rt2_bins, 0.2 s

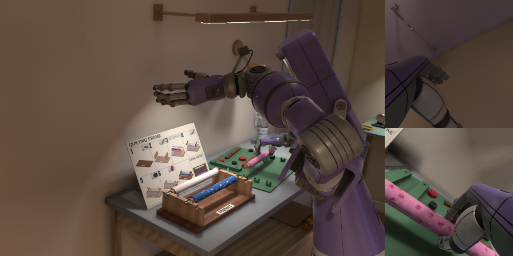R 387 -616 69, 34 -4 -94, 93 -13 34, 26, tips 16 25 124, 21 66 126, 4 66 125, -13 66 122. L 407 301 590, 96 -27 0, -26 -93 28, 96, tips 15 12 123, 21 -106 124, 4 -106 125, -13 -107 122. Base. Camera -84 1256 805, 39 -87 -30, -90 -42 4

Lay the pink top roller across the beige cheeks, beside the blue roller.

0 128 128 128 128 128 128 226 128 128 128 128 128 128 128 128 128 128 128 128 128 128 128 128 128 128 0 128 128 128 128 128 128 128 128 128 128 128 128 128 128 128
